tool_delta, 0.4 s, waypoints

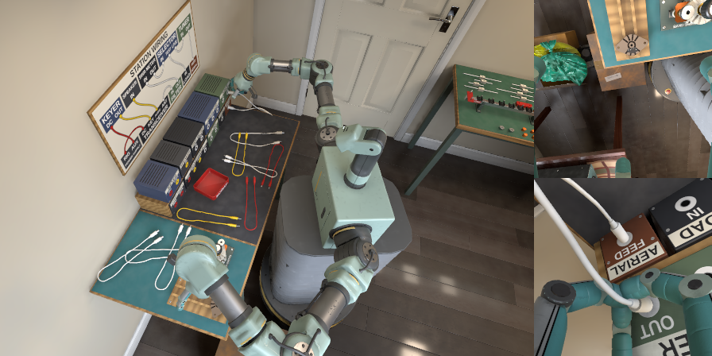R -108 1076 1220, -47 87 15, -87 -43 -25, 0, tips 0 0 130, 9 0 130, -8 3 130. L -111 879 228, 0 100 0, -6 0 100, 142, tips 0 82 147, 71 -41 147, -71 -41 147. Base. Camera 1190, 4 83 56, 100 -5 0

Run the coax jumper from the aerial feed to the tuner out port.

R500501501500500500522t500521481i474491474m522488475 L502499501500500500500 B500500501
